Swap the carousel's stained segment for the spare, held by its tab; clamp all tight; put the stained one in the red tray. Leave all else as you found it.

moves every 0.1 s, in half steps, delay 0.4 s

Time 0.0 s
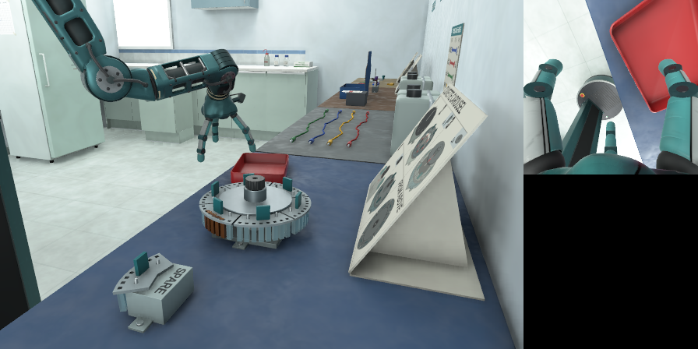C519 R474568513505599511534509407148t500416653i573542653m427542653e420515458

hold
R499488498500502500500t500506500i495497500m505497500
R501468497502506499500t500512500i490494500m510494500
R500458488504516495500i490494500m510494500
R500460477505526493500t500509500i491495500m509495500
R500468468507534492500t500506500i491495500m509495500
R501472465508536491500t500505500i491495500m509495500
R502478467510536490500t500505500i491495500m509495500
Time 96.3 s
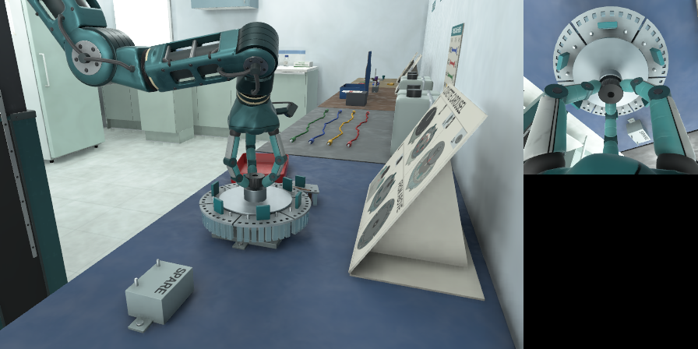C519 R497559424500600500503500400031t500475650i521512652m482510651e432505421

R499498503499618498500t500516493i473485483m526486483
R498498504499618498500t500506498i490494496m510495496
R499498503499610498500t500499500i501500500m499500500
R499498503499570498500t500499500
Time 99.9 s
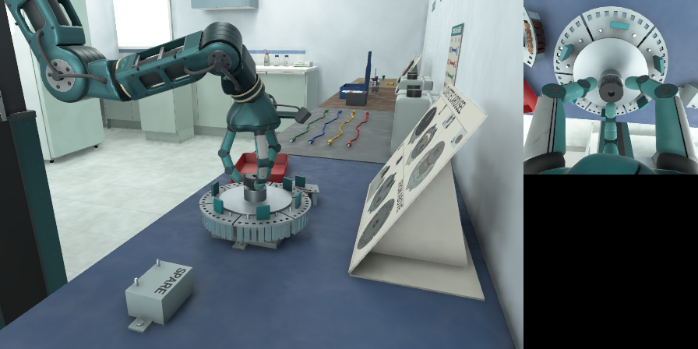C519 R497558424500600499446499416043t500470652i527515652m476514652e423510424

Rt500504499i497498499m503498499
R500500500500496500500t500513496i485491493m515492493
Rt500523490i473484484m527485483
R501500502t500527486i465480475m534480474
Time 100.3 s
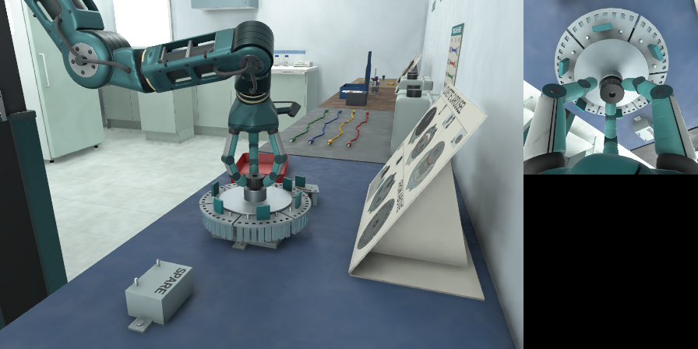C519 R497558424500600500511500401040t500468653i524514653m479512653e434504421

R502498503500508500500t500523488i465480476m533481475
R501498502500540500500t500522489
R501498502500576500500t500521489m532481476
R501498502499602498500
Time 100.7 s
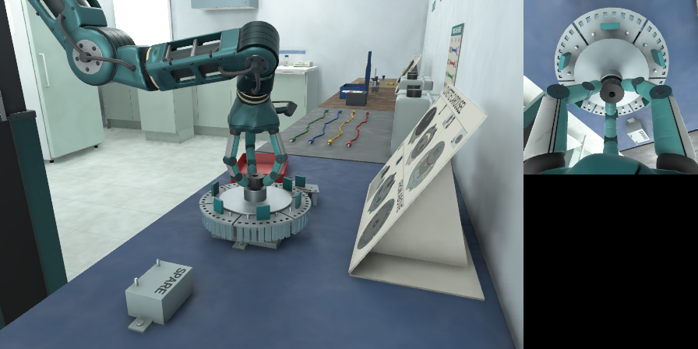C519 R497559424500600500513500401031t500477650i523513652m481511651e434504421

R501498502499614498500
R501498502499618498500
R500498500500616500500t500516492i473485484m526486484
R500498500500616500500t500506498i490494496m509495496
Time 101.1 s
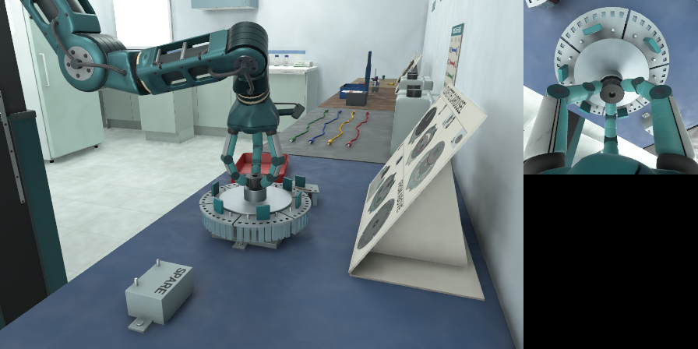C519 R497559424500600499468499405031t500477650i523513651m481511651e427508422

R498498501499608498500t500499500i501500500m499500500
R498498501499568498500t500499500
R497498499499516498500t500499500i501501500m499501500
R497500499500456500500t500499500i501501500m498501500
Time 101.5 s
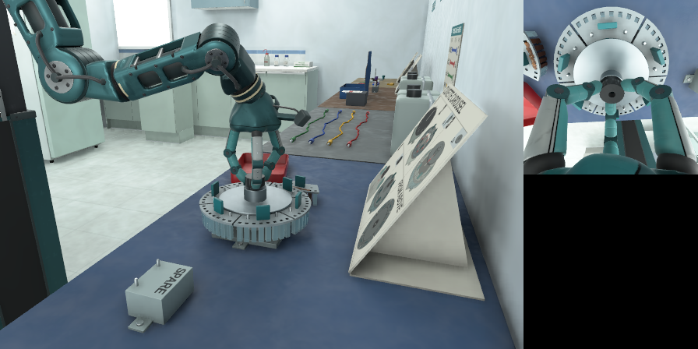C519 R497559425499600500408499460031t500476650i523513652m481511651e417512427

R497502499500414500500t500497500i503502500m497502500
R499502498501394502500
R502500499500390500500t500498502i498499500m501499501
R502498499500390500500t500500502i496498500m503498501
